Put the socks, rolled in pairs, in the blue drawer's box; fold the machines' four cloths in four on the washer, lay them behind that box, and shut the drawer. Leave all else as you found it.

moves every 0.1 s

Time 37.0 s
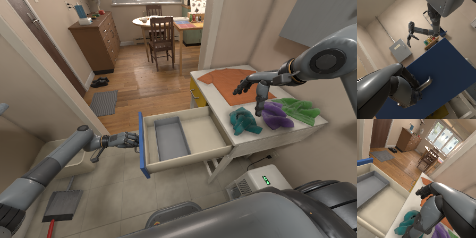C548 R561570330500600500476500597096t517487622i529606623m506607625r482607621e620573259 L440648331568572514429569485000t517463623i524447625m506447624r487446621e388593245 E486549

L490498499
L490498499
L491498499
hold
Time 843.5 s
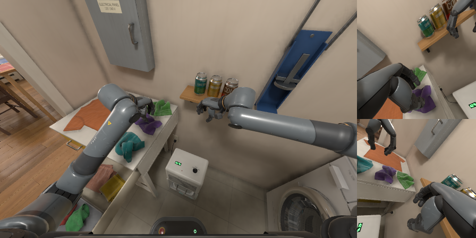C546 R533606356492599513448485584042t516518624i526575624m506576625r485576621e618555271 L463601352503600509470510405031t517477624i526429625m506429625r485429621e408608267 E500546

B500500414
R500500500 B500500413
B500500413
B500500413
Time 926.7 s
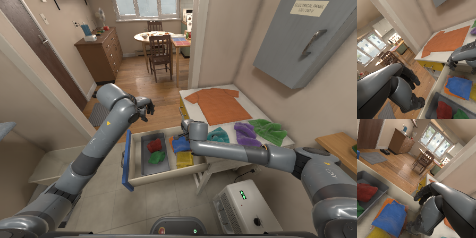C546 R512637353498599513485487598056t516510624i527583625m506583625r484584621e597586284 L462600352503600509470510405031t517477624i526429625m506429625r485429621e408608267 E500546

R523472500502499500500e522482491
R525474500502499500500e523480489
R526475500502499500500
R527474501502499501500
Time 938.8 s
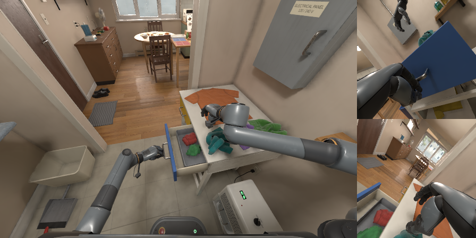C546 R537612354496598520481480596056t516510624i527583625m506583625r484584621e619564269 L472683344547582531431557455000t515462623i524451623m506453623r487449621e428624239 E500546

L528500505500502500500
L529500505
L530500505500502501500e505500510
L529500505t501497498m500497501e499498511
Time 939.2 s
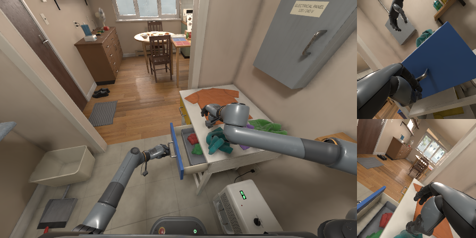C546 R537612354496598520481480596056t516510624i527583625m506583625r484584621e619563269 L482683346548582531431557456000t515462623i524450624m506453623r487449621e430624242 E500546

L528500505499502500500
L528500505499502500500
L529500505t500497499i500498501e505500512
L530500505500502501500e501498514
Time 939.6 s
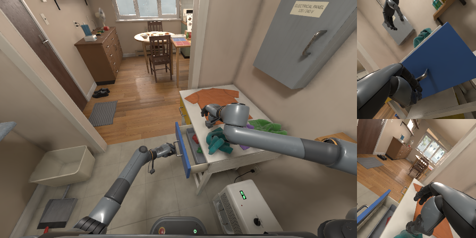C546 R537612354497598520481480596056t516510624i527583625m506583625r484584621e619564269 L490683348548582530430557456000t516462622i524451623m506453622r487449621e431624246 E500546

L529500505e503498514
L528500504500502500500i500499500e504497515
L528500504e503497516
L527500504e505497515
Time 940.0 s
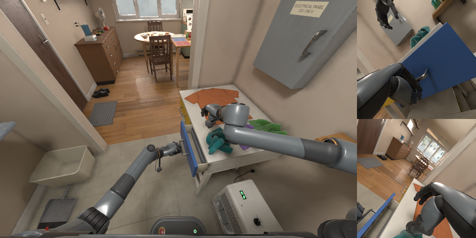C546 R537612354497598520481480596056t516510624i527583625m506583625r484584621e619563269 L501683350549582530430557457000t516462623i524451624m506454622r487449621e431623252 E500546

L526500504500502501500e505497515
L524500503i500499501e503496516
L522500503499502501500e505497514
L520500502499502500500e506497512
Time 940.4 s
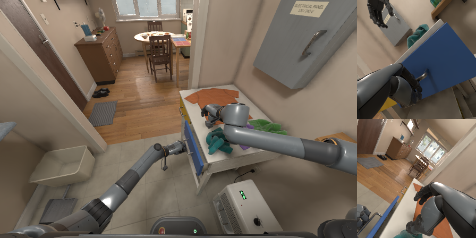C546 R537612354496598520481480596056t516510624i527583625m506583625r484584621e619564269 L509683352549582529429557458000t516462623i524450624m506454622r487449621e433621257 E500546

L519501502e505497512
L518501502500502501500e504497511
L516501501i500501499e504497510
L513501501e504497508
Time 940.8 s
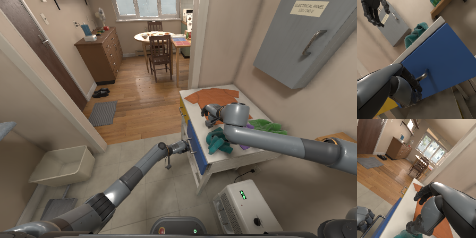C546 R537612354496598520481480596056t516510624i527583625m506583625r484584621e619563269 L514683353549582529429557459000t516462623i524450624m506454622r487449621e434620261 E500546

L511501500
L509501500m500495502
Lt501497499
Li500501500
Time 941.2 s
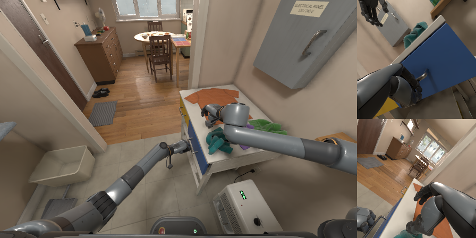C546 R537612354496598520481480596056t516510624i527583625m506583625r484584621e619563269 L515683353549582529429557459000t516462623i524450624m506454622r487449621e434620262 E500546

hold
Li500501500
Lt500497499
L506501499
L508501499
L510501500
L512501500
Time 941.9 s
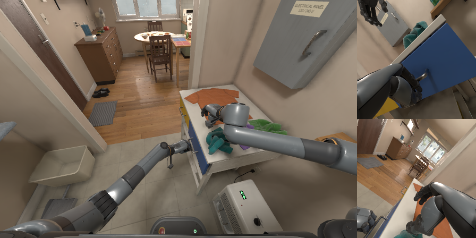C546 R537612354496598520481480596056t516510624i527583625m506583625r484584621e619563269 L517683354549582529429557459000t516462623i524450624m506454622r487449621e435620262 E500546

L512501500
L512501500
L511501500
L510501500
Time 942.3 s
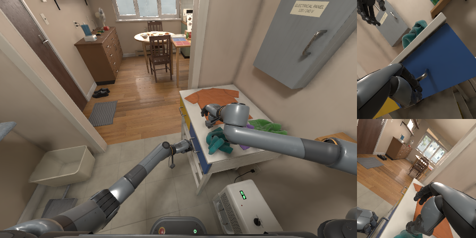C546 R537612354496598520481480596056t516510624i527583625m506583625r484584621e619563269 L519683354549582529429557459000t516462623i524450624m506454622r487449621e437620263 E500546

L509501500
L508501500
L508501500
hold
L508501499m500494503
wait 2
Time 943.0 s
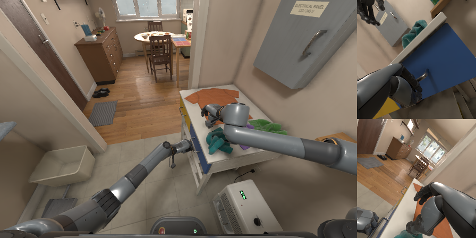C546 R537612354497598520481480596056t516510624i527583625m506583625r484584621e619563269 L520683354549582529429557459000t516463623i524451624m506455621r487449621e437620263 E500546

L498501497
L487501495
L474498493499499502500t500499499i500498500m500494502r500498500
L465494491499497502500t500504500i500495501m500494501r500495500
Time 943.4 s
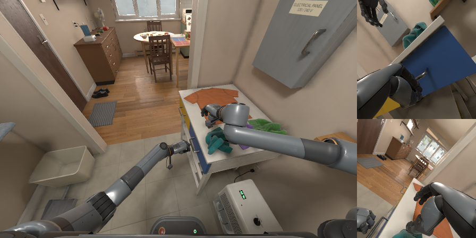C546 R537612354496598519481480596056t516510624i527583625m506583625r484584621e618563269 L513683352548583528428556458000t516462622i524450624m506449624r487448621e431620260 E500546

R497499500 L465488489498496503500t501512501i501491500m500487501r499493499
R497500500 L470484490497495504500t501516501i501485501m500488500r499489500
L474482491497494503500t500515501i502482500m500484500r499485500
L475481491498495503500t500509500
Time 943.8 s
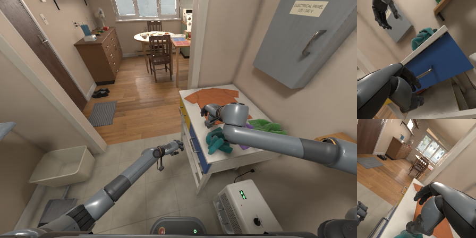C546 R536612354496598519481480596056t516510624i527583625m506583625r484584621e618564269 L499676348542586529429551451024t517476623i525436625m506435625r486437621e419620250 E500546

L474481491498495504500t500504500r499491500
R500499499 L475481491497495504500t500499500i500499500m500499500r500497500
L480480492497495503500t500504500i500496500m500495500r499494500
R501500500 L485479493497495503500t500509500i501490500m500490500r499490500
